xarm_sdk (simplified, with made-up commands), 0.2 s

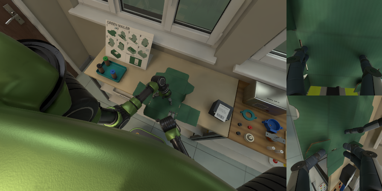R 342 -76 52, 70 -7 -71, 71 18 68, 44, tips 0 -31 145, 12 30 147, -12 30 147. L 450 32 17, -8 0 -100, 0 -100 0, 126, tips 0 75 146, 12 -74 147, -12 -74 146. Base. Camera 83 25 909, 35 17 -92, 43 -90 0
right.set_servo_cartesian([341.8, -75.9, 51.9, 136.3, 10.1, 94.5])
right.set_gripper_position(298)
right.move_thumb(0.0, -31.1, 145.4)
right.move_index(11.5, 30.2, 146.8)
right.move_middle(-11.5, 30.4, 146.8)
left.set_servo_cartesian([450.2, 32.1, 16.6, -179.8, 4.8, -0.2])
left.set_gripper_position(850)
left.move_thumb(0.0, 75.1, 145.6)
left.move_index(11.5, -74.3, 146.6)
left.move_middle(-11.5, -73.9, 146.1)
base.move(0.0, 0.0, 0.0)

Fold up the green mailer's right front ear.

right.set_servo_cartesian([342.0, -77.2, 53.5, 136.4, 10.1, 94.5])
right.set_gripper_position(303)
right.move_thumb(0.0, -31.7, 145.0)
right.move_index(11.5, 30.0, 146.7)
right.move_middle(-11.5, 30.2, 146.7)
left.set_servo_cartesian([448.0, 32.8, 11.4, -180.0, 5.2, -0.5])
left.set_gripper_position(790)
left.move_thumb(0.0, 70.5, 147.4)
left.move_index(11.5, -63.5, 150.5)
left.move_middle(-11.5, -73.8, 146.1)
